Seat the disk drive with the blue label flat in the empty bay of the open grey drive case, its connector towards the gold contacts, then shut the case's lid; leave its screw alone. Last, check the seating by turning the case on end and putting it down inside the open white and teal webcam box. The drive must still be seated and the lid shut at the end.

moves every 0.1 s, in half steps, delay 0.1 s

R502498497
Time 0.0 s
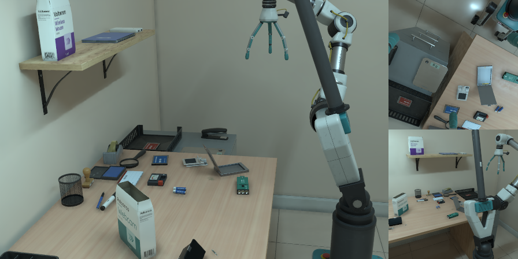C520 R580597760500600499475499403175t500404700i583548700m417548700e659567758

hold
R504498501
R509496504499504502500
R516496512498506506500
R521498518497508508500
R528500526496510509500
R532502534493514510500
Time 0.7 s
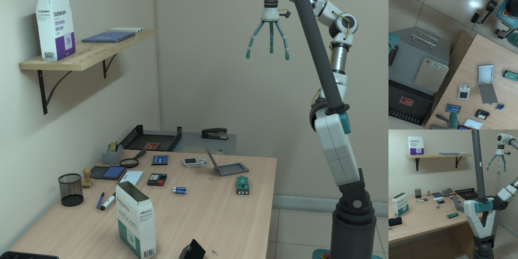C520 R582597762497600498473498404175t500404700i583548700m417548700e662569759

R535504539492516511500
R542506544489518512500
R544510548488518513500
R547516551486520515500
R547522553485520516500
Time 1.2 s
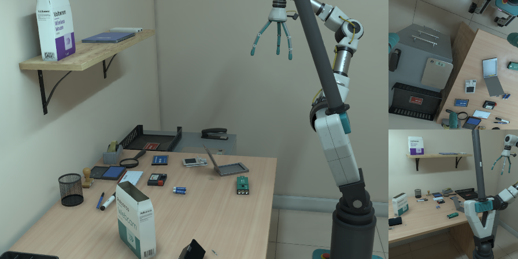C520 R589598770489599492463489408175t500404700i583548700m417548700e670577765

R546528555482520517500
R542534554480520517500
R537540553478520516500
R531546551478518516500
R524552548476516515500
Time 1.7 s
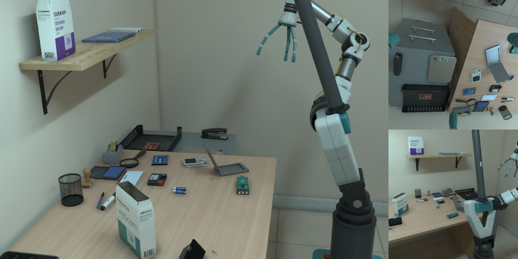C520 R597604781475595482452471417175t500404700i583548700m417548700e681592773

R513558545475514514500e514604551
R501560538475512514500e502608554
R489560532474510511500e491612556
R478560523474508511500e479606554
R464556515476504509500e463602555
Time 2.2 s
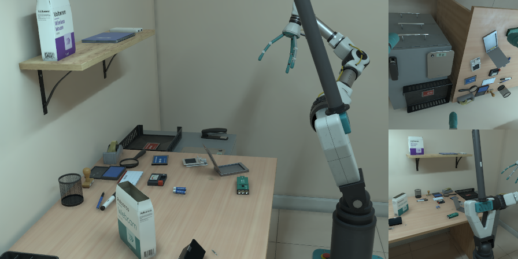C520 R598616790462587468449452429175t500404700i583548700m417548700e685613783

R451552505478502509500e450596553
R438544496481498506500e437584550
R428536486484496505500e424576548
R422524477486494502500e413564545
R417514467489492502500e406554542
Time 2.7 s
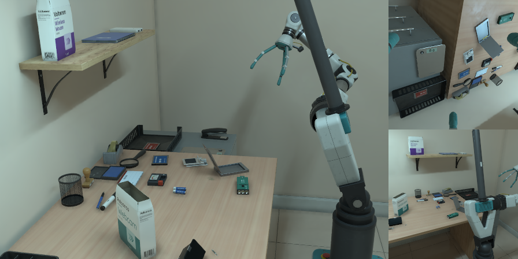C520 R587626791457578455451438439175t500404700i583548700m417548700e675632793

R413504457492490501500e405536536
R409496449497490500500e400520530
R405490441501488498500e394506525
R396486432507484498500
R386488422511480496500
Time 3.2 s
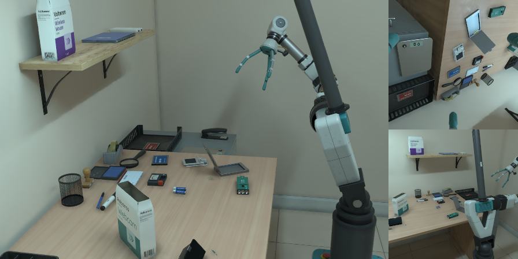C520 R569628782460576448455435439175t500404700i583548700m417548700e654640801

R377496414516474495500e361470505
R373506409522470494500
R377514410526468492500e389430484
R388522413529466492500
R396530419532468491500e412418471
